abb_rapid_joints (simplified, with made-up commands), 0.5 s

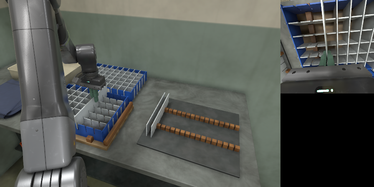R joints -32 42 87 -1 51 32, 521 207 113, 0 -1 -100, 0 100 -1, 2. Torso joints 485. Base. Camera -76 -238 630, 78 29 -56, 35 -94 0
MoveAbsJ [-31.7,41.6,86.8,-0.5,51.4,32.1], v10, fine, tool0;
g_MoveTo 2.4;
Set_torso [484.8];
Set_base [0.0,0.0,0.0];

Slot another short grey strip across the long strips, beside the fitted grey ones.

MoveAbsJ [-31.9,42.3,87.5,-0.8,49.7,32.4], v20, fine, tool0;
g_MoveTo 0.3;
Set_base [-0.1,0.1,0.0];
